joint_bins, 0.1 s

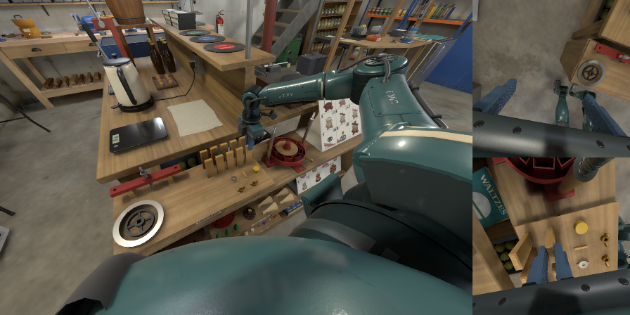R joints 101 62 -119 94 -86 70 -53, 465 -372 115, 0 1 -100, -99 13 0, 13. L joints 132 49 -115 80 -65 103 -152, 482 332 409, 0 0 -100, 0 -100 0, 110. Torso joints 368. Base. Head -35 46. Camera 95 -46 556, 56 -40 -72, -58 -82 0

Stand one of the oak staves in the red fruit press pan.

128 128 128 128 128 128 128 0 128 128 128 128 128 128 128 255 128 128 128 128 128 128
